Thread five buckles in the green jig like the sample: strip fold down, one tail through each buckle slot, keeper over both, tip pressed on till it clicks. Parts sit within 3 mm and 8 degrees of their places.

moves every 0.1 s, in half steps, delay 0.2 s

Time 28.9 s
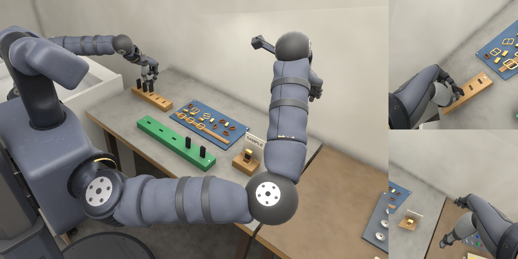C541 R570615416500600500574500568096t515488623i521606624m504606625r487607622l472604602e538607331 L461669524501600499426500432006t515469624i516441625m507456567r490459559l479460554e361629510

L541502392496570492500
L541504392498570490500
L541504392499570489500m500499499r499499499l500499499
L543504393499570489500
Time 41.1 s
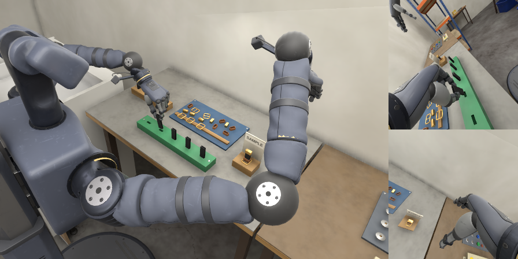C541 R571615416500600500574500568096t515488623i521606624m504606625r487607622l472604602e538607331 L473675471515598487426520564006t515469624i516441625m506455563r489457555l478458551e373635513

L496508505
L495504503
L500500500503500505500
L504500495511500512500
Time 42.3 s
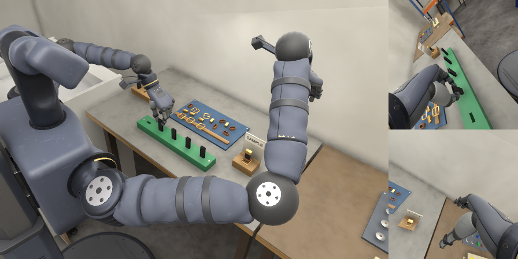C541 R571615416500600500574500568096t515488623i521606624m504606625r487607622l472604602e538607331 L475680470498600501423498564006t515469624i516441625m506455563r489457555l478458551e384632514

hold
Lt501493498i501506498
Lt500499500i500501500
Lt500502500i500499500
Lt500503500i500498500
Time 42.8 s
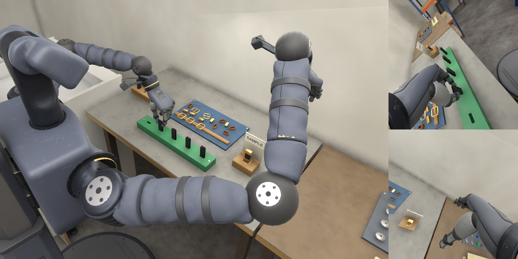C541 R570615416500600500574500568096t515488623i521606624m504606625r487607622l472604602e538607331 L475681470498600501423497564006t515469624i516440625m506455563r489457555l478458551e385632514

Lt500504500i500497500
Lt500506500i499492500m500500502r500501502l500501501
Lt500503500m500503504r501504504l501503503
Lm500500505r500501505l501502506
Lm500500504r500501503l501501504
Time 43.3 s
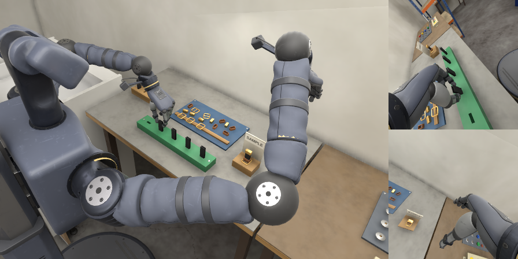C541 R570615416500600500574500568096t515488623i521606624m504606625r487607622l472604602e538607331 L475681470498600501423497564013t515474624i515436626m506455563r489457556l478458551e384632514

Lm500500507r500500506l500500502
L500492500l500500502
L500476500m500500505r500500504e498486499
L497462507498496499500r500500502e490478500
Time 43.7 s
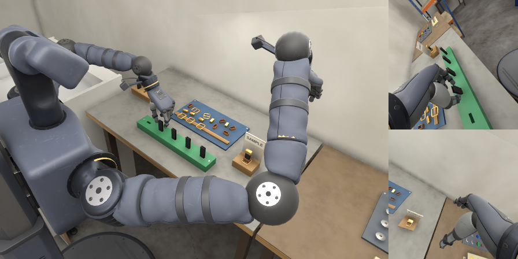C541 R570615416500600500574500568096t515488623i521606624m504606625r487607622l472604602e538607331 L475681470498600501423497564017t515476624i515430625m507456569r490459561l478460556e384632514

L491454518498488499500l501500502
L479460545500472500500
L465478578500454500500
L456490601500440500500l500501501
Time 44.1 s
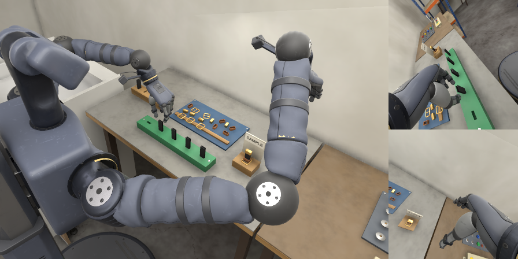C541 R571615416500600500574500568096t515488623i521606624m504606625r487607622l472604602e538607331 L474674472498600501421498561017t515476624i515430625m507457574r490460566l478460558e382628513

L452496610501434498500
L450498612501432498500
L450498612500430500500e430500479
L452498613502430501500e444494480
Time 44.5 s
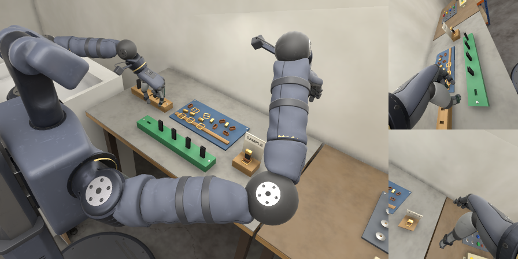C541 R570615416500600500574500568096t515488623i521606624m504606625r487607622l472604602e538607331 L466671491499600500403499525017t515475624i515430625m507457574r490460566l478461559e365628511

L453498611503432500500
L453498611503432500500
L450500612501432498500
L454502604500436500500
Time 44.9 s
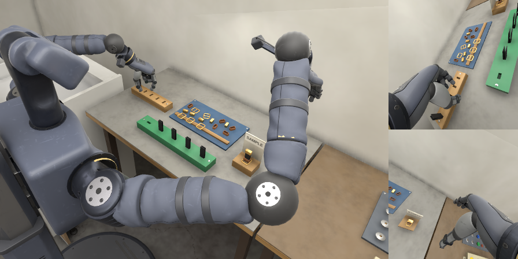C541 R570615416500600500574500568096t515488623i521606624m504606625r487607622l472604602e538607331 L455670515499600500403499474017t515475624i515430625m507457574r490460566l478461560e352628507

L461504592500444500500
L472508570502458501500
L482512542502474501500
L492510519502486501500
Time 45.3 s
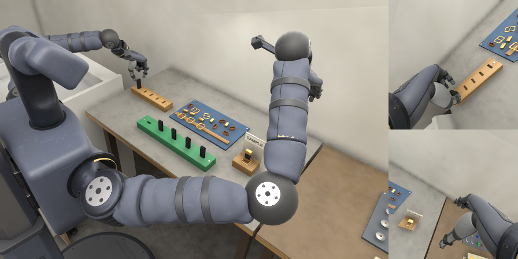C541 R570615416500600500574500568096t515488623i521606624m504606625r487607622l472604602e538607331 L446670537500600499425499434017t515475624i515430625m507457574r490460566l478461560e349629505

hold
hold
hold
L500500500
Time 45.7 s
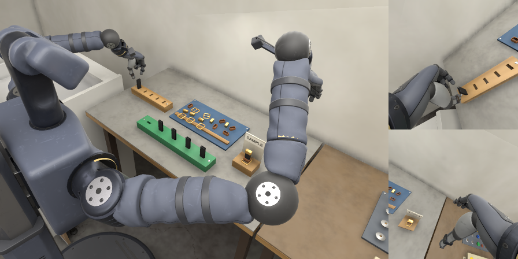C541 R570615416500600500574500568096t515488623i521606624m504606625r487607622l472604602e538607331 L443672543499600500435499424017t515475624i515430625m507457574r490460566l478461560e349629505

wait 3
L501508498
L501518498
L501530498500502497500
L503536500
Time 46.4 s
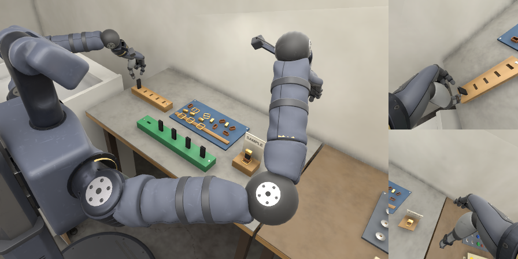C541 R570615416500600500574500568096t515488623i521606624m504606625r487607622l472604602e538607331 L443673543499600500435500424017t515475624i515430625m507457574r490460566l478461560e349629505

L501530498
L501520498
L500508500
hold
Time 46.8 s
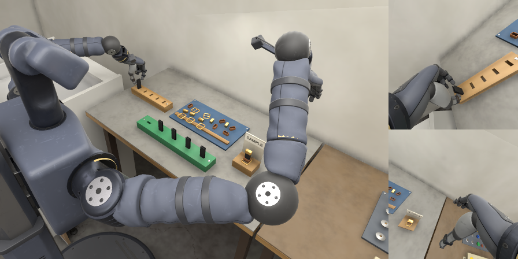C541 R570615416500600500574500568096t515488623i521606624m504606625r487607622l472604602e538607331 L444679543500600500434500425017t515475624i515430625m507457574r490460566l478461560e349631505

hold
hold
Lt500496500i500505500
Lt500495500i500506500
Li500506500
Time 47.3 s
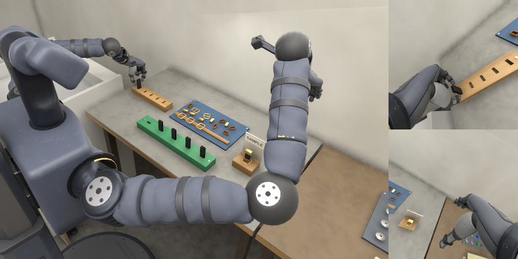C541 R570615416500600500574500568096t515488623i521606624m504606625r487607622l472604602e538607331 L444681543500600500434500425016t515475624i515431625m507457574r490460566l478461560e349631505

Lt500496500i501506500
Lt500496500i501506500
Li501506500
Li500504499
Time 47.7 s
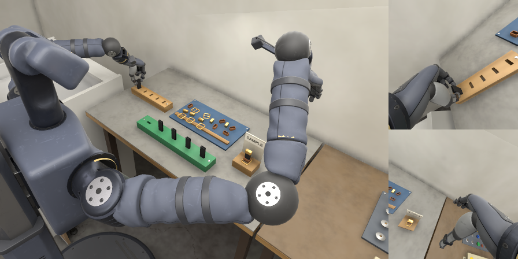C541 R570615416500600500574500568096t515488623i521606624m504606625r487607622l472604602e538607331 L444681543500600500434500425008t515470624i515438626m507456574r490460566l478461560e349631505

Lt501493498i501509497m500500498r500500498l501499498
Lt501487496i502513495m500500497r500500497
Lt501485495i502513495m500500497l501499497
L500498500t501484495i502514495m500500497r500500497
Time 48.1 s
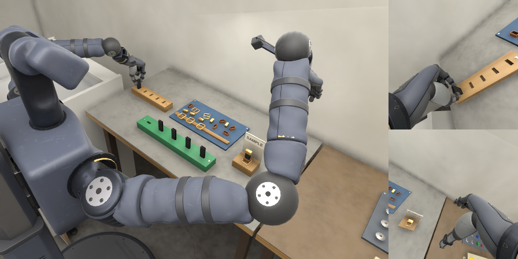C541 R570615416500600500574500568096t515488623i521606624m504606625r487607622l472604602e538607331 L444680543500600500434500425006t515470625i516440626m507456573r490460565l479461559e349631505

L500482500m500500497r500500497l500500498
L500464497t501486496m500500497r500500497l500500498
L504446485500510500500m500500497r500500497l500500498
L507438469498522499500e494482495
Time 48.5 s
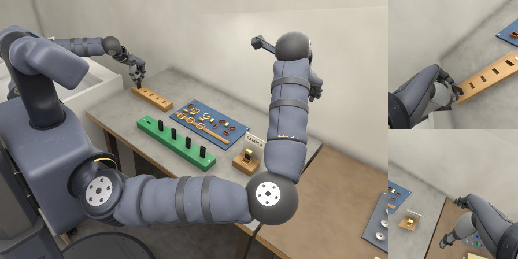C541 R570615416500600500574500568096t515488623i521606624m504606625r487607622l472604602e538607331 L444678543500600500434500425005t515468624i516440625m507456569r490460561l479460556e349631505

L514452445497542495500t502485496m500500497r500499497l500499498
L519474423495558493500
L522494412496566492500m500500497l500499498
L525500409498570490500m500500497r500499498l500499498
